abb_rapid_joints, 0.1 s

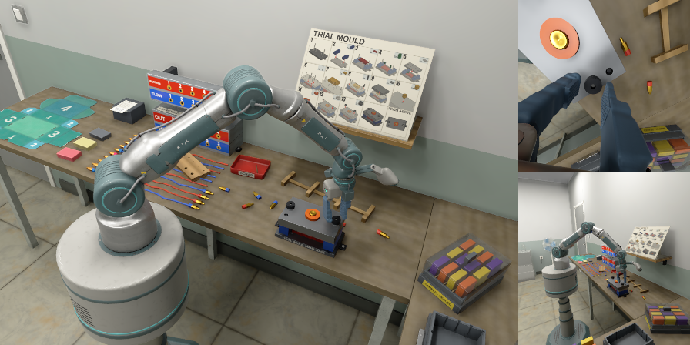R joints 34 50 83 0 41 91, 582 -376 134, 8 -5 -100, 82 -57 10, 38. Torso joints 307. Camera -377 -811 1059, 62 51 -60, 65 -76 2
MoveAbsJ [34.3,50.4,82.6,0.1,41.1,90.5], vmax, fine, tool0;
g_MoveTo 37.8;
Set_torso [306.8];

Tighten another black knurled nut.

MoveAbsJ [34.6,47.1,83.2,0.2,44.0,90.1], vmax, fine, tool0;
g_MoveTo 77.8;
